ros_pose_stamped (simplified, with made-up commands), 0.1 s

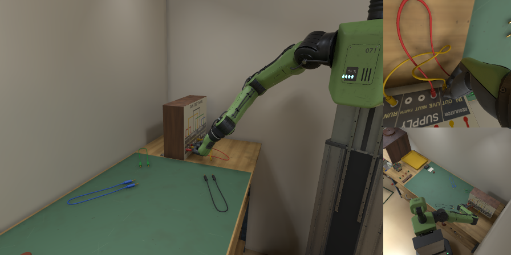R 267 -593 56, 9 -97 -23, 41 25 -88, 0, tips 13 37 126, 16 57 127, 6 44 66, -10 42 59. Base. Camera 918 271 478, -57 -77 -28, -81 59 1
pose: {position: {x: 0.2672, y: -0.5931, z: 0.0557}, orientation: {x: 0.140, y: 0.773, z: -0.597, w: 0.165}}
gripper: {position: 0.0000}
thumb: {thumb_x: 0.0135, thumb_y: 0.0368, thumb_z: 0.1257}
index: {index_x: 0.0161, index_y: 0.0575, index_z: 0.1271}
middle: {middle_x: 0.0065, middle_y: 0.0443, middle_z: 0.0661}
ring: {ring_x: -0.0101, ring_y: 0.0420, ring_z: 0.0585}
base: {forward: 0.0000, left: 0.0000, turn_left: 0.000}

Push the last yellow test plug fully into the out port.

pose: {position: {x: 0.2691, y: -0.5957, z: 0.0563}, orientation: {x: 0.148, y: 0.775, z: -0.589, w: 0.173}}
thumb: {thumb_x: 0.0155, thumb_y: 0.0538, thumb_z: 0.1207}
index: {index_x: 0.0181, index_y: 0.0405, index_z: 0.1221}
middle: {middle_x: 0.0065, middle_y: 0.0443, middle_z: 0.0641}
ring: {ring_x: -0.0101, ring_y: 0.0430, ring_z: 0.0565}
